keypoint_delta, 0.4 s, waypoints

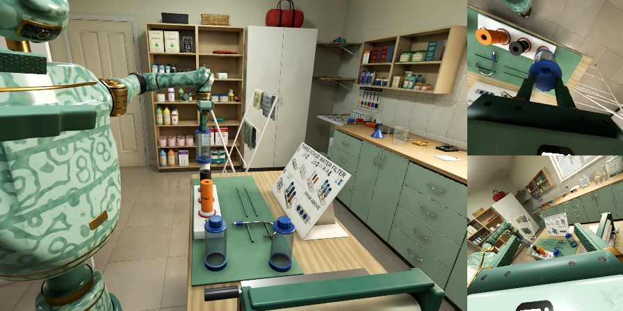R -174 19 246, 62 7 78, 71 36 -60, 110. L -132 244 1085, -3 100 1, -28 -2 96, 39. Base. Camera 608, 1 33 94, 100 -2 0

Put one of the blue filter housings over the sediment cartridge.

R500500500 L504572499501499489496499507
